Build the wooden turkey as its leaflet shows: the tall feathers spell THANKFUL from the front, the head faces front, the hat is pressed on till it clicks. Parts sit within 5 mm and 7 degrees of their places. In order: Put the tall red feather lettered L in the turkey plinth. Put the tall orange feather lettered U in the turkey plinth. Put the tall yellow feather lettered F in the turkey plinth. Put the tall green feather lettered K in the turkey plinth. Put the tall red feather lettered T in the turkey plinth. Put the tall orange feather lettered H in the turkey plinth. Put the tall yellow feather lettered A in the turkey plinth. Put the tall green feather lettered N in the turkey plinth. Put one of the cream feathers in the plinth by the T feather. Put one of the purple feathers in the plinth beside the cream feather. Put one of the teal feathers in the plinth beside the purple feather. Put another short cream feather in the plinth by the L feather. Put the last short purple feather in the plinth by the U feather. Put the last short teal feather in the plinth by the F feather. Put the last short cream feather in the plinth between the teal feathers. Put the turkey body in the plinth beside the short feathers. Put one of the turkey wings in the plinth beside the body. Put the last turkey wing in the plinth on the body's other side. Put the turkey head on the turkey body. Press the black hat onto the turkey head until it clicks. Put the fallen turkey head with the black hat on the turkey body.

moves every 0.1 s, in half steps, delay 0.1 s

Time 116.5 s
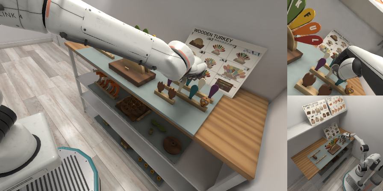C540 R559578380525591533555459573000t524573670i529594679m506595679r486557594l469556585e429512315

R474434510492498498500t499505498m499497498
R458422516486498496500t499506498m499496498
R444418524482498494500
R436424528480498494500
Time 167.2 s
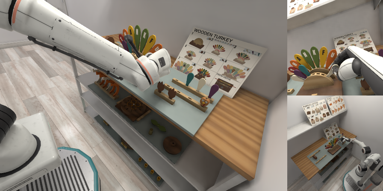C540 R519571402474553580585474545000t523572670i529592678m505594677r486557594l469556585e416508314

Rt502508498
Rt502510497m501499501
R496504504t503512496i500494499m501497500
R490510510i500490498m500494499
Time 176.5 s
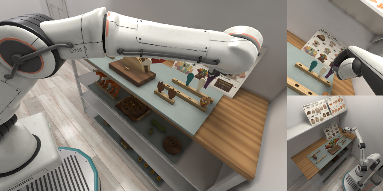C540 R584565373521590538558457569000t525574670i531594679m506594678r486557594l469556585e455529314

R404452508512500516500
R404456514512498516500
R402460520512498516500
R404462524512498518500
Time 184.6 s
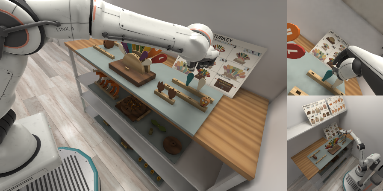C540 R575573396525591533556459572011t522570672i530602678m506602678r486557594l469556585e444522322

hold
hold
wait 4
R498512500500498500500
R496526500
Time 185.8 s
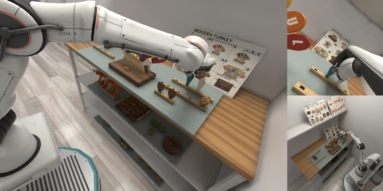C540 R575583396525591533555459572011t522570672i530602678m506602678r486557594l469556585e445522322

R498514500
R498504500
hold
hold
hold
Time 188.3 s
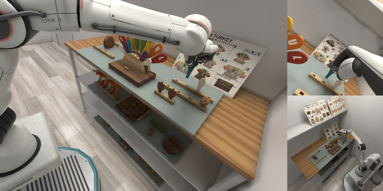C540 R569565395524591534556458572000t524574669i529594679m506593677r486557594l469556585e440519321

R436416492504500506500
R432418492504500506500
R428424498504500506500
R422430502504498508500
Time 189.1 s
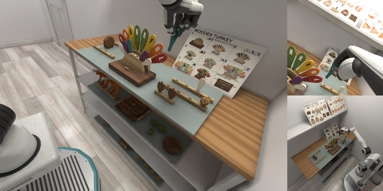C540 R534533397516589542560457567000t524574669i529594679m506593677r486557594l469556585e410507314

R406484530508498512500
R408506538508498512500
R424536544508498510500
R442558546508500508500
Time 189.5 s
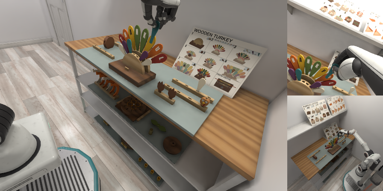C540 R516532404510587548563457565000t524574669i529594679m506593677r486557594l469556585e399505311

R458572542506500508500
R468566532504498506500
R480554520
R488538510
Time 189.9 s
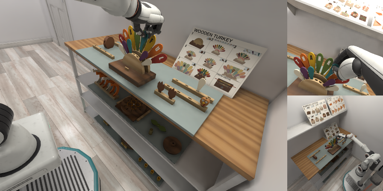C540 R508547412506586551565458564000t524574669i529594679m506593677r486557594l469556585e394505309

R494520504
hold
R500498498
hold
hold
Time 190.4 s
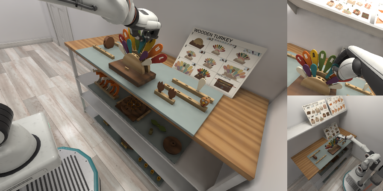C540 R507551414506586551564458564000t524574669i529594679m506593677r486557594l469556585e394505309

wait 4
R498502500502500500500
R498508500504498500500
R498512500504496500500
R498512500504496500500
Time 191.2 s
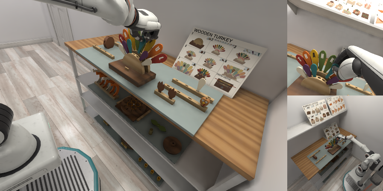C540 R507551414505585552564457564000t524574669i529594679m506593677r486557594l469556585e394505309

R496514502504496500500
R496514502504496502500
R496516502
R496518502
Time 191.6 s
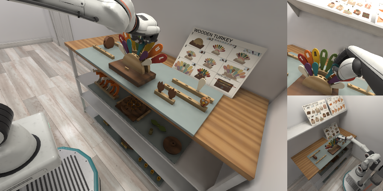C540 R506554415504584555562455564000t524574669i529595679m506593677r486557594l469556585e395505310

R494516502
R494514502
hold
hold
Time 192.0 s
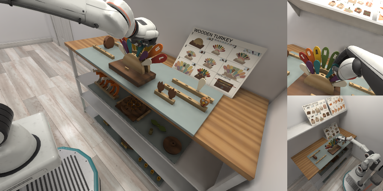C540 R505559415503584555562456564000t524574669i529594679m506593677r486557594l469556585e395505310

hold
R498508500
R496516502
R494520504
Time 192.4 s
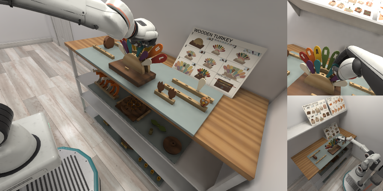C540 R505559415503584555562456564000t524574669i529595679m506593677r486557594l469556585e395505310

R494516502
R496510500
hold
hold
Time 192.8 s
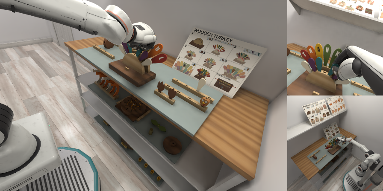C540 R504563416503584555562455564000t524574669i529595679m506593677r486557594l469556585e395505310

Rt499495502i500506500m500505499
R500500500t498493504i499505500
Rt498490504i499505499m501505498
Rt498494503i500505500m501507500
Rt500501500i501503500m500505502
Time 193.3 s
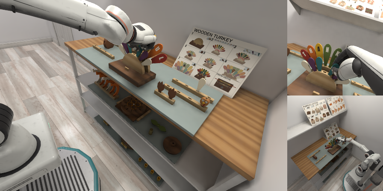C540 R504563416503584555562456564009t523568672i528599679m506598676r486557594l469556585e396505310

Rt501504498i501501500m499506502
Rt501505498i501499500m498506502
Rm497507502
Ri500499500m497507502
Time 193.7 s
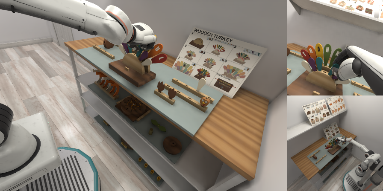C540 R504563416503584555562455564010t523570671i530602678m505602677r486557594l469556585e395505310

Rm498507502
Rm500506502
Rm502505501
R502496498m503503500
R502480492m503501499
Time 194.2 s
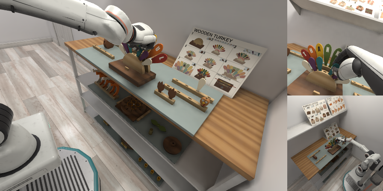C540 R504563416503584555562455564010t523571671i529601678m505604678r486557594l469556585e395505310

R504458484m503500499
R510442474498500498500m501499499
R518440464m499498500
R538448448496500496500i500501500m498499501
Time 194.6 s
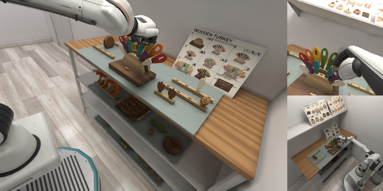C540 R506554412504584554562455564010t523571671i529601678m508603677r486557594l469556585e394505309

R560464434492500494500t500499500m498500501
R578482434490500492500
R588496444490502492500
R596508454492502492500
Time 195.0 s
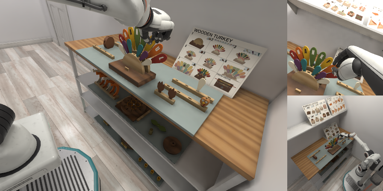C540 R519548399508587549560456567011t523570671i529602678m506603678r486557594l469556585e398505311

R598512460492502490500
R598516466492502490500i501500500
R596516470492502490500
R598520474492504490500
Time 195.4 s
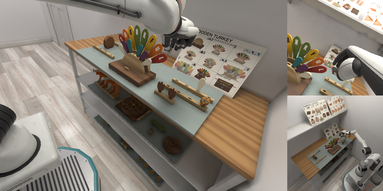C540 R544551389514589543558457570011t523570671i530602678m506603678r486557594l469556585e418509314

R600522478492504490500
R600526484494502490500
R600530490494502490500
R598536496494504490500
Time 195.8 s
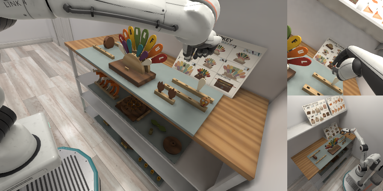C540 R564556385519591538556458571011t523570671i530602678m506603678r486557594l469556585e432514316

R592540502496504492500
R582546504496502492500
R566550506498502492500
R538544506
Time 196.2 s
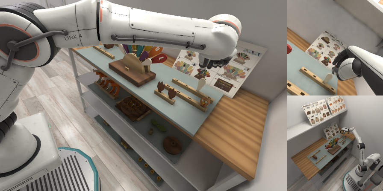C540 R583566384522592533555460573011t523570671i530602678m506603678r486557594l469556585e450526319

R514536504
R502520502500502496500
hold
hold
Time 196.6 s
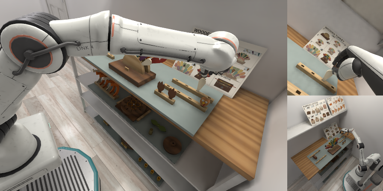C540 R587573385525591533555459572011t523570671i530602678m506603678r486557594l469556585e455529319

hold
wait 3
R496496500
hold
hold
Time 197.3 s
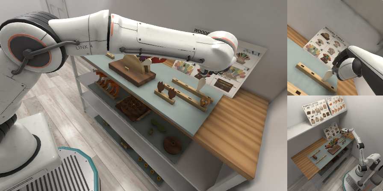C540 R587573385525591533555459572011t523570671i530602678m506603678r486557594l469556585e454529320

R498498500
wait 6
R498512500
R498526500500498500500
R498538500
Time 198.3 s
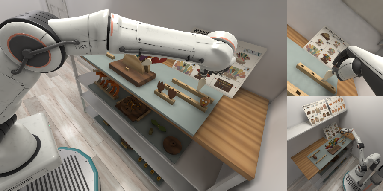C540 R587574385525591533555459572011t523570671i530602678m506603678r486557594l469556585e454529320

R498542498
R498538500
R498526500
R498512500
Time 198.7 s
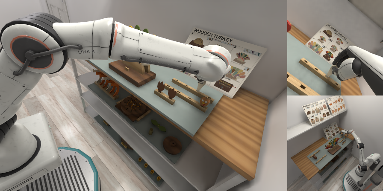C540 R587584385525591533555459573011t523570671i530602678m506603678r486557594l469556585e455530320

hold
hold
hold
Rt501505498i500494500m500494501
hold
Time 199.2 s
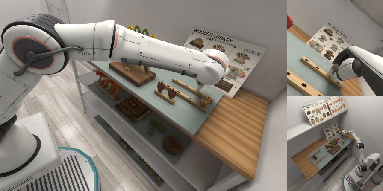C540 R587585385525591533555459573011t523570671i530602678m506602678r486557594l469556585e455530320

Ri500494500m500493500
Rt501503498i500493499m500495499
Rt501504498i499493499
Rt501506497i499493499m499495499
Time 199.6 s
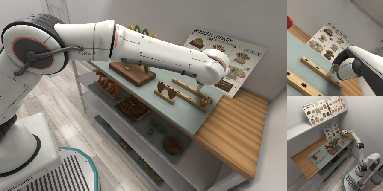C540 R587585385525591533555459573001t524573670i530595678m506595678r486557594l469556585e455530320

Rt501508496i499493499m499494498
Rt502510496i500492499m499494498
Rt502511495i500491498
Rt502513494i500490497m501496498
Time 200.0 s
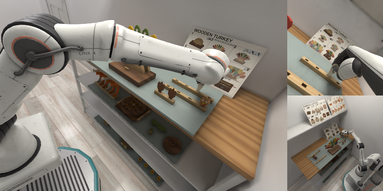C540 R587585385525591533555459573000t524573670i530595679m505593678r486557594l469556585e455530320

hold
hold
R498480498t500501499i500496499m500501500
R496462498t500502499i500492499m500501501
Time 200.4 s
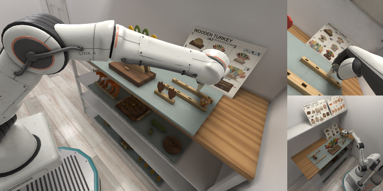C540 R587585385525591533555459573000t524574670i530595679m506593678r486557594l469556585e455530320

R490448498t500503498i500491498
R482444498i499490498m501498501
R460438494t501507497i499490497m501496499
R438430490t501509496m501494498
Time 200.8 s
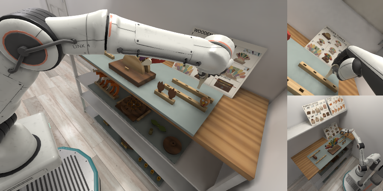C540 R583572385525591533555458573001t524572670i530592678m506595679r486557594l469556585e450526319

R422428488
R412432486
R408436490t500504498i500499500m499499499
R408440494t501507497i500498499m498499498
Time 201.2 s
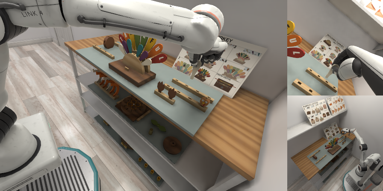C540 R565557382526591534555457572000t524572670i530593678m506594679r486557594l469556585e432514316

R404442502t502510496i500497499m498499498
R402444508t502511495i500494498m498498498
R400446516498500502500t502512495i500490498m500497499
R404450520m501495499
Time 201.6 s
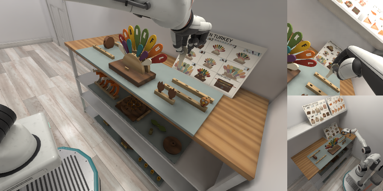C540 R547547383526590534555457572000t524574669i530595679m504595677r486557594l469556585e417508314

R402452530
R402454534
R404456538
R406460542
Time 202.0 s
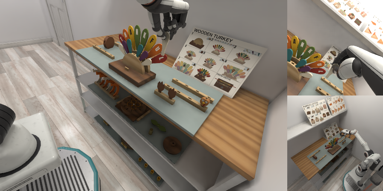C540 R526537390526591533555458572000t525575670i531595679m505595678r486557594l469556585e399505311

R408464552
R412470560
R422482572
R436498580
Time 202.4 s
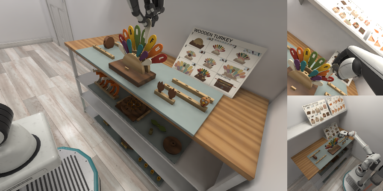C540 R507530402526591532555458572000t525575670i531595679m505595678r486557594l469556585e388506306

R452522584
R464542582
R478560560502500498500
R486570536
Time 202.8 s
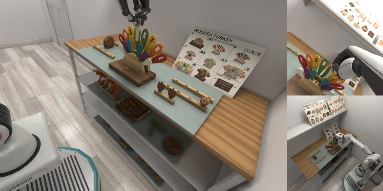C540 R497536420526591532556459572000t525575670i531595679m505595678r486557594l469556585e389506305

R492560516
R498546504
R500524498
hold
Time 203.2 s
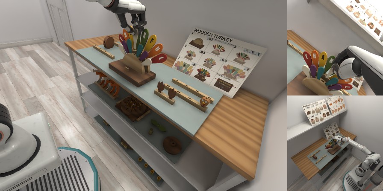C540 R496548424526591532555458572000t525575670i531595679m505595678r486557594l469556585e389505305

hold
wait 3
R502500496
hold
hold
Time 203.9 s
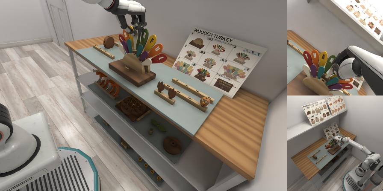C540 R496549423526591533555458572000t525575670i531595679m505595678r486557594l469556585e389505305

hold
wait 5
R498506498502502502500
R498514498502504504500
R496520498502504504500
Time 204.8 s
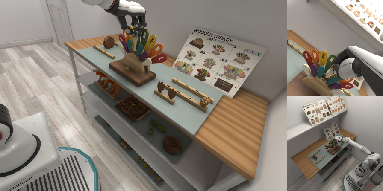C540 R496550423526591533556458571000t525575670i531595679m505595678r486557594l469556585e389505305

R498520498502504502500
R498518498
R500518498
R500518498
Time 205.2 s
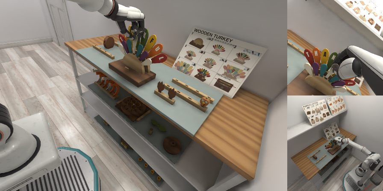C540 R496554423525591533559458569000t525575670i531595679m505595678r486557594l469556585e389506304

R500516498
R500508498
R500502498
hold
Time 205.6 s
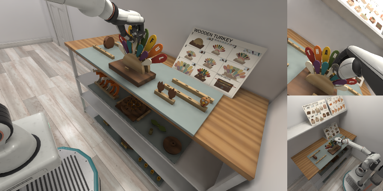C540 R496557423525591533559458569000t525575670i531595679m505595678r486557594l469556585e389506304

hold
R500508498
R500516498
R500520498
R500518498
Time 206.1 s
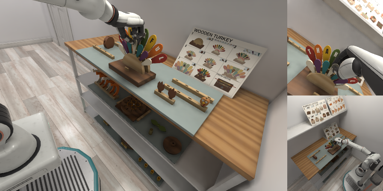C540 R496559423525591533559458569000t525575670i531595679m505595678r486557594l469556585e389505305

hold
hold
hold
Rt498496502i500507500m500506500
Rt498494503i500506500m500505499
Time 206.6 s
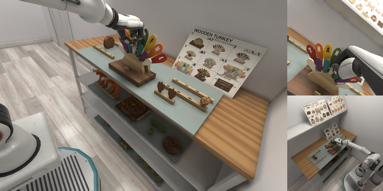C540 R496561423525591533559458569000t525575670i531595679m505595678r486557594l469556585e389505305

Rt498492504m500505499
Rt499494502i500504500m500506500
Rt500500499i500502500m500503501
Ri499501499
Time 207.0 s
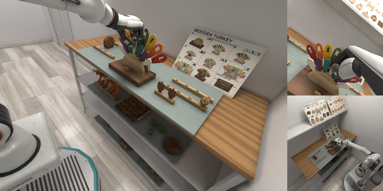C540 R496561423525591533559458569012t523568673i531602679m505601677r486557594l469556585e389505305

Ri499499499m501501501
Rm502501501
Rt500501500
hold
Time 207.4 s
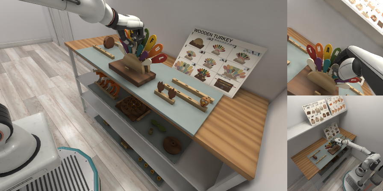C540 R496561423525591533559458569011t523570672i530602678m506602678r486557594l469556585e389505305

hold
R496482496m498500499
R492462492m497500499
R482448480m498500499
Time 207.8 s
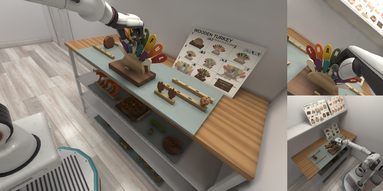C540 R495559423525591534559458569010t523570672i530602678m506603678r486557594l469556585e389506304

R476452470m501500500
R476460470t500499500
R480474476
R488488486
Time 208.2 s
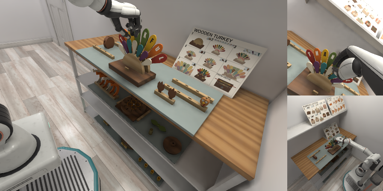C540 R491549418526591534558458569011t523570672i530602678m506603678r486557594l469556585e384506299

hold
R500502498
hold
R498500500t499477504i504492500m503492500
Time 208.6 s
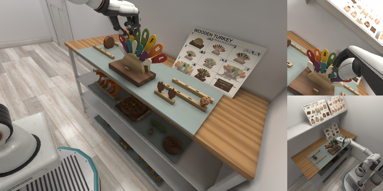C540 R489549416525591533559458569011t523570672i530602678m506602678r486557594l469556585e382507298

R484502506498500502500t498463505i504498500m503497500
R466504512498498504500t499462504i503505500m502504500
R450506520498498504500t499471501i501514500m501514500
R438510530498498506500t500479500i500517500m500517500
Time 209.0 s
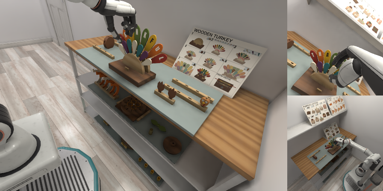C540 R485550418523592533559460570048t521533677i534602678m509602678r486557594l469556585e382507297

R428514542496496506500t500481500i500517500m500518500
R426516552496494508500t500482500i500517500m500517500
R426516564496494510500t500482500i500517500m500517500
R432516572496496510500t500486500i500514500m500514500
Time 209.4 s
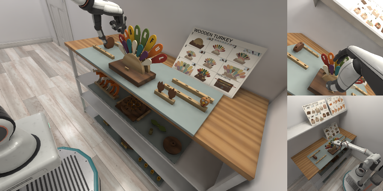C540 R469553429518593531559465573094t521509677i534624678m509624678r486557594l469556585e384507295

R438516582498494510500t500491500
R446516588498494510500
R454516590498494510500
R458516592498494508500
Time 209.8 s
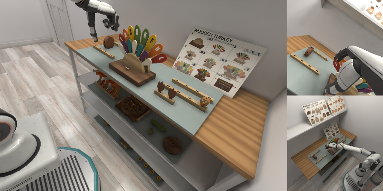C540 R456557447511596528559472576117t521497677i534635678m509636678r486557594l469556585e392505304

R462514596498496508500
R466514596500496508500
R472514596500494508500
R478512598500496508500
